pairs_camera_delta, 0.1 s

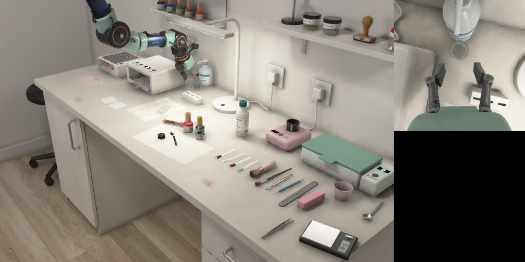R -26 -234 1958, 27 63 73, 81 26 -52, 62. Base. Camera 1511, -1 -89 -46

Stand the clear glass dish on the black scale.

position x=+14 y=+5 z=+26 rotation rx=+0.1 ry=+0.0 rz=+0.0 | base forward=+0 left=+0 turn_left=+0.0
